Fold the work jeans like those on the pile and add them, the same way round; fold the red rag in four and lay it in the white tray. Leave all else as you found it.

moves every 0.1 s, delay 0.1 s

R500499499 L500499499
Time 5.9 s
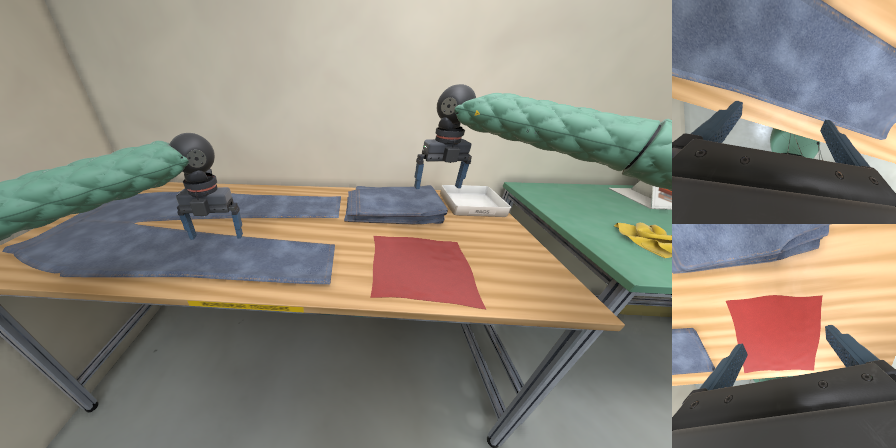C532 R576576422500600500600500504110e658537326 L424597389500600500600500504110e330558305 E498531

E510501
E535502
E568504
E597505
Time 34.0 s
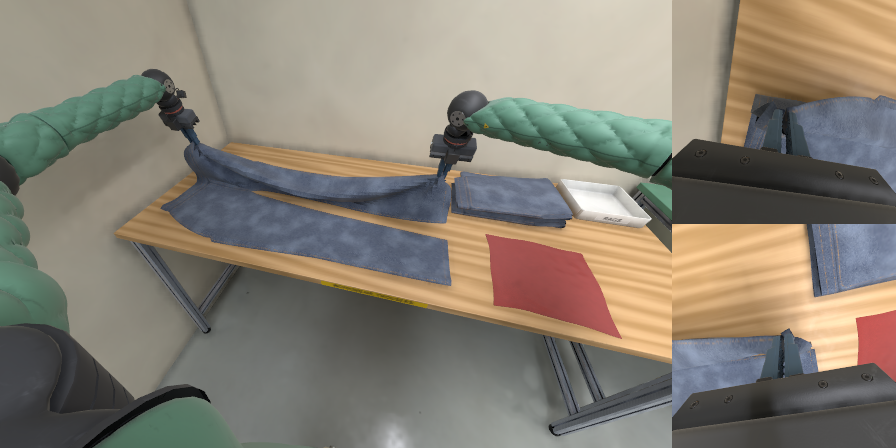C543 R584608423506597525597500475004e656547306 L369608481507597525597500475008e344559340 E520542

hold
hold
hold
hold
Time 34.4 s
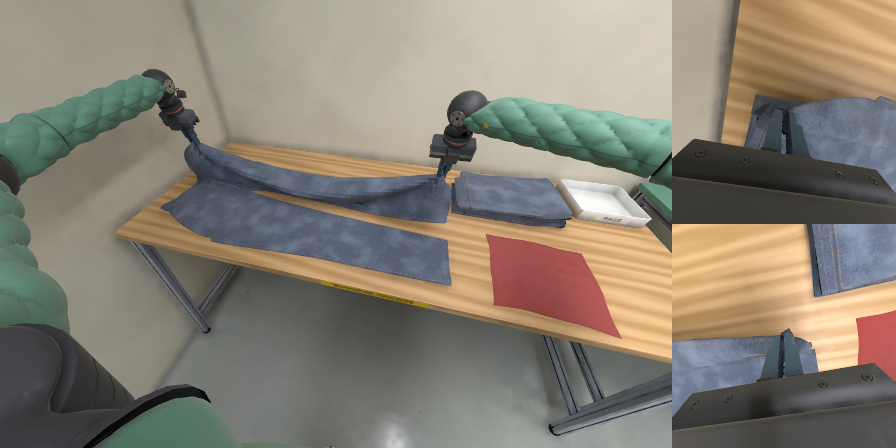C543 R584608423506597525597500475004e656547305 L370609481507597525597500475008e345559340 E520542

hold
hold
hold
L501498498
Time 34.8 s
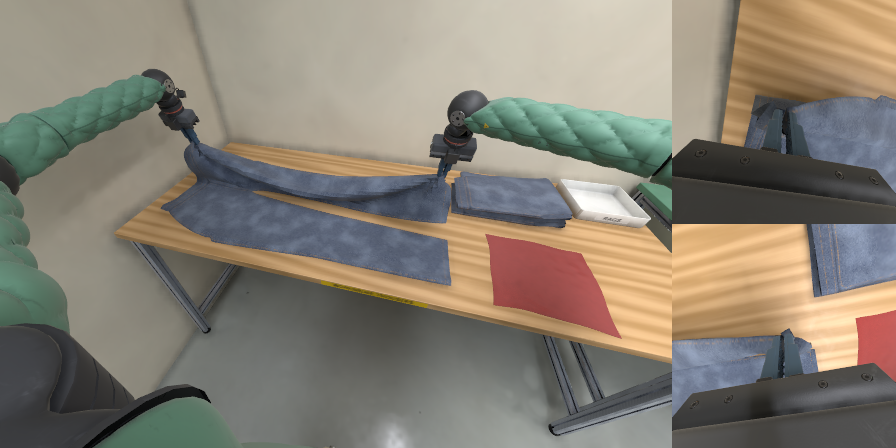C543 R584608423506597525597500475004e656547305 L369608481507596525597500475008e345559340 E520542

L501497498
Re494506506 Le508505509
R501497498
Re494510506 Le509513511
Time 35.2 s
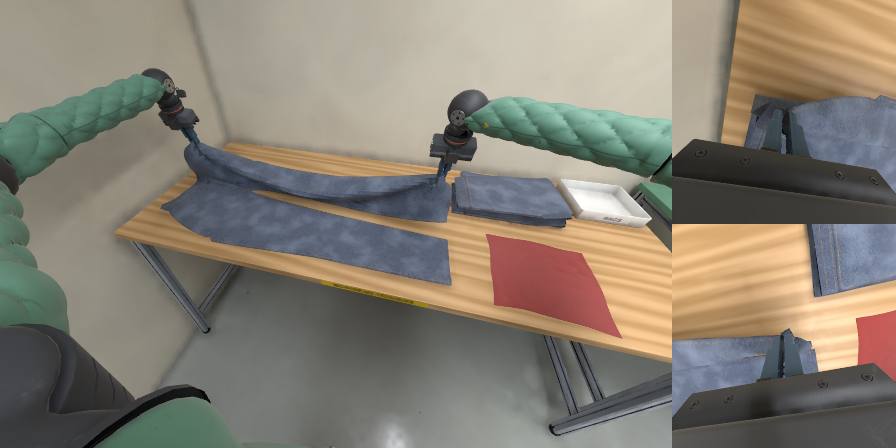C543 R584607423506597525597500475004e656546305 L370608480507597525597500475008e345558340 E520542

Re493511506 L500495499e509515511
Re493515506 Le509518511
Re493514506 Le509517511
Re493514506 Le510517511
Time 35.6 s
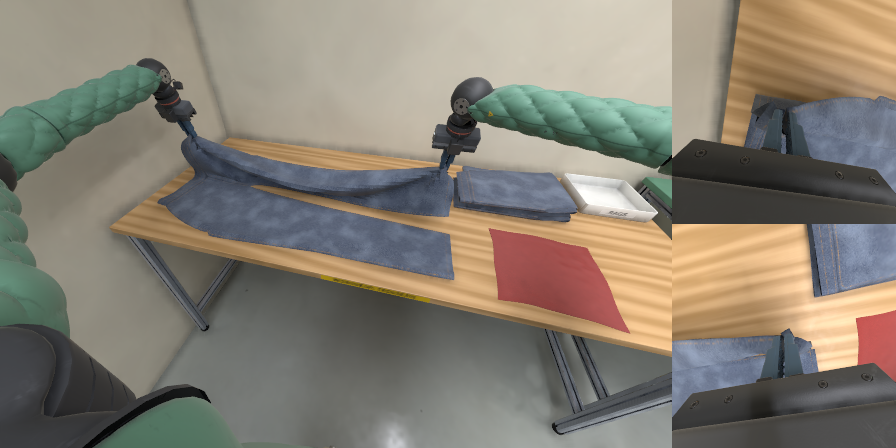C543 R584600423506597525597500475004e656542305 L369600481507596525597500475008e345556341 E520542

Re493514506 Le510517511
Re493514506 Le510517511
Re493513506 Le510516511
Re493511506 L501497499e510513511
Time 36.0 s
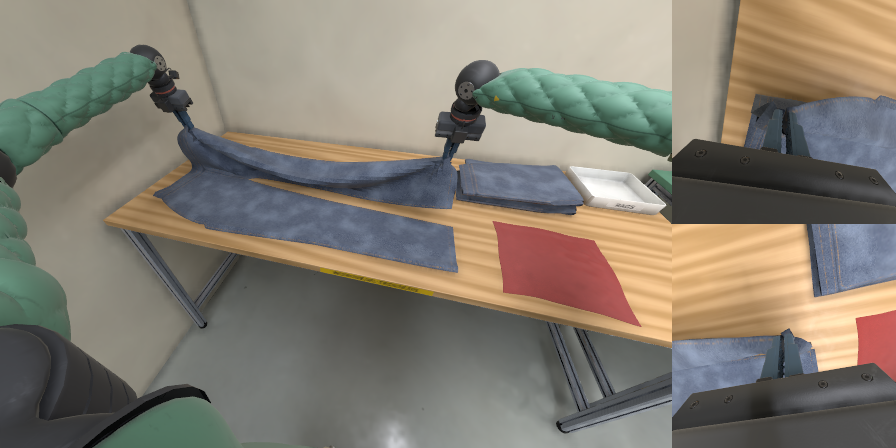C543 R584592423506597525597500475004e655539305 L369593481507597525597500475008e345555341 E520542

R501499499e493510506 Le509511510
Re492508508 L501498498
hold
hold
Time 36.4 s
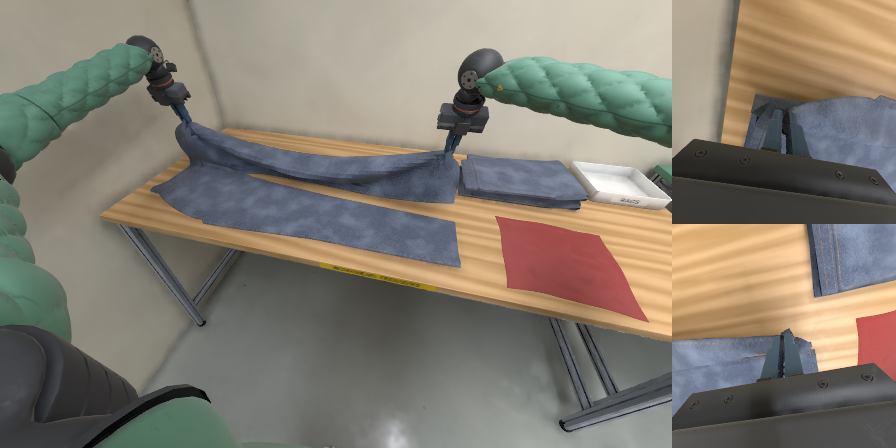C543 R584588423506597525597500475004e655537305 L370588481507597525597500475008e346554342 E520542

L500498499
L500498499
R501499498
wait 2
R501498498502500500500 L500497498502500500500
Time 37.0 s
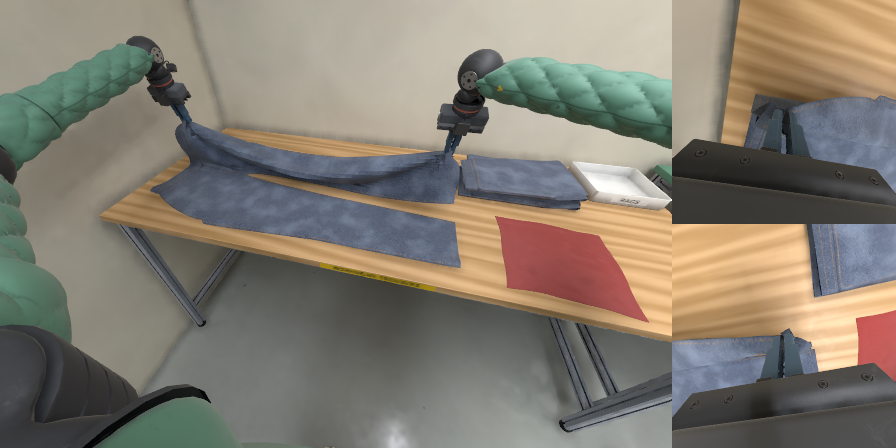C543 R584588423506597525597500475004e655537305 L370589481507597525597500475008e346554342 E520542

R501497497504499499500 L500497497504500499500
R501497495507498499500 L499497497507500498500
R500496495510498498500 L498497496510500498500
R501497494513498498500 L497498496512500497500
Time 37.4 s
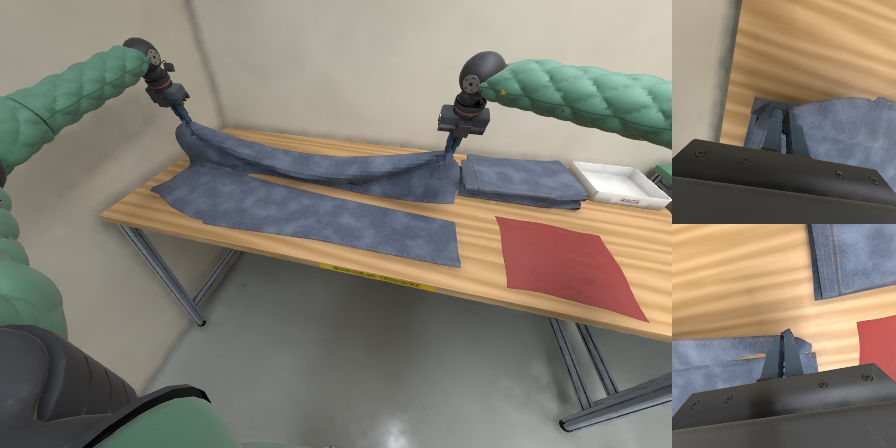C543 R584588422507594532597501476004e657537303 L369588480509594532597499475008e343554339 E520542

R501497494514497498500 L498498496514500497500
R501497493515496498500 L498498496515500496500
R501496493515496498500 L498497496515500496500
R501496493515497498500 L498497496515500496500
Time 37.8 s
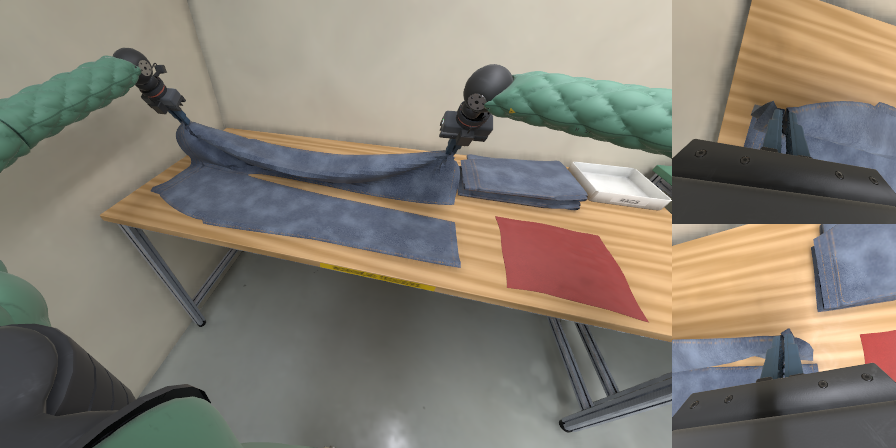C543 R584587420508586550598502481004e663539297 L369588480513586549597500475008e336556330 E520542

R501496493515497497500 L498497496516501496500
R501496493515496497500 L498497496516501496500
R501496493516496498500 L497496495515500496500
R501496493515497498500 L498496495515500496500
